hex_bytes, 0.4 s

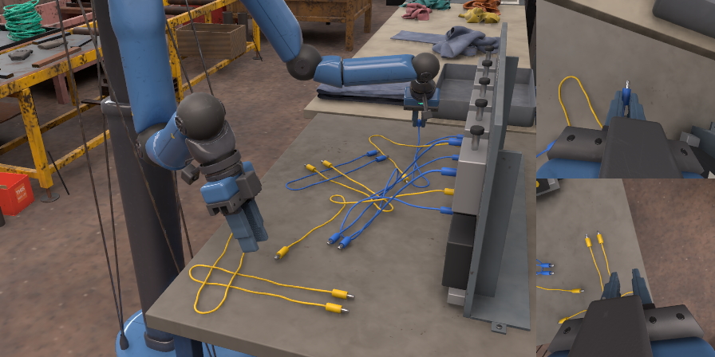R -43 509 767, 33 93 -17, -45 -1 -89, 24. L 426 611 1525, 13 87 47, 97 0 -25, 13. Base. Camera 681, -2 46 89, 100 4 0

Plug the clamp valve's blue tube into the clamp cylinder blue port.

800800800800800800BE66B28674D453B805CD9FED800800800
